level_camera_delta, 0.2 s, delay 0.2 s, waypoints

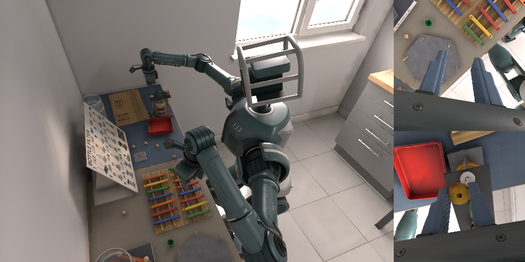R -245 780 1146, -1 100 -1, -31 1 95, 24. L -14 638 447, -13 98 11, 63 0 77, 32. Base. Camera 979, 1 69 72, 100 -2 0

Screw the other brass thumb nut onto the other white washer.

R494514510500500500476 L500501500499500500500 B500500499
